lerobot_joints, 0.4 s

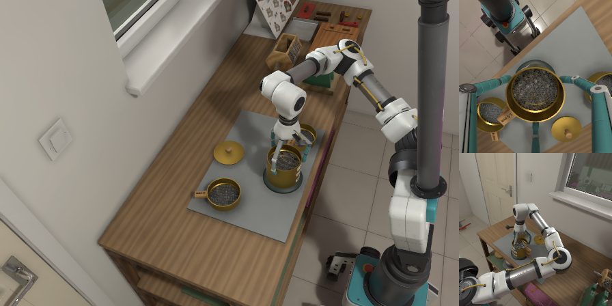R joints 128 37 -89 105 -71 99 -132, 504 -74 117, 0 -1 -100, 93 38 0, 120, tips 0 -66 199, 55 34 199, -58 34 199. Torso joints 145. Camera 278 726 1156, 31 -56 -77, -90 -42 -6
{"j1.pos": 127.9, "j2.pos": 37.2, "j3.pos": -88.8, "j4.pos": 105.3, "j5.pos": -70.7, "j6.pos": 99.1, "j7.pos": -132.3, "grip.pos": 68, "thumb_x.pos": 0.0, "thumb_y.pos": -66.3, "thumb_z.pos": 198.8, "index_x.pos": 55.3, "index_y.pos": 33.8, "index_z.pos": 199.1, "middle_x.pos": -58.4, "middle_y.pos": 34.3, "middle_z.pos": 199.1, "t1.pos": 144.7}

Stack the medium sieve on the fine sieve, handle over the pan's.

{"j1.pos": 130.7, "j2.pos": 29.8, "j3.pos": -87.0, "j4.pos": 94.0, "j5.pos": -70.2, "j6.pos": 101.4, "j7.pos": -134.6, "grip.pos": 85, "thumb_x.pos": 0.0, "thumb_y.pos": -80.8, "thumb_z.pos": 198.8, "index_x.pos": 69.3, "index_y.pos": 40.3, "index_z.pos": 199.2, "middle_x.pos": -70.2, "middle_y.pos": 40.4, "middle_z.pos": 199.3, "t1.pos": 146.3}
